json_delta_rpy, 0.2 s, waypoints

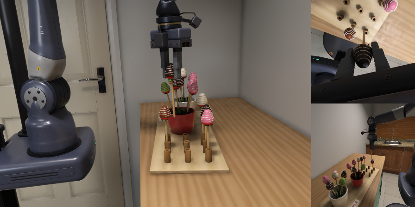R 428 -99 269, 1 0 -100, 56 -83 0, 32. Base. Camera 283 -774 371, 13 96 -26, 99 -15 -5

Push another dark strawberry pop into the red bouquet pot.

{"arm": {"position": {"x": 33.1, "y": 38.4, "z": 12.5}, "rotation": {"roll": 1.6, "pitch": -0.8, "yaw": 0.0}, "grip": 0.27}, "base": {"forward": -0.1, "left": -0.1, "turn_left": 0.0}}
